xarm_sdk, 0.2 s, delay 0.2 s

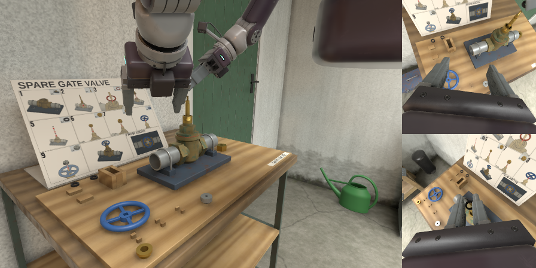R 488 5 261, 45 62 -65, 81 -59 0, 19. L 389 209 234, 60 -37 -71, -52 -85 0, 78. Base. Camera 46 492 297, 60 -75 -26, -78 -63 2
right.set_servo_cartesian([487.7, 5.3, 260.8, -179.6, -49.6, 53.5])
right.set_gripper_position(167)
left.set_servo_cartesian([388.9, 208.8, 234.0, 179.9, -44.8, -31.2])
left.set_gripper_position(706)
base.move(0.0, 0.0, 0.0)

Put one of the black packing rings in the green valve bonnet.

right.set_servo_cartesian([487.6, 2.3, 236.6, -179.7, -49.4, 53.9])
right.set_gripper_position(123)
left.set_servo_cartesian([389.2, 208.9, 233.9, 180.0, -44.8, -31.2])
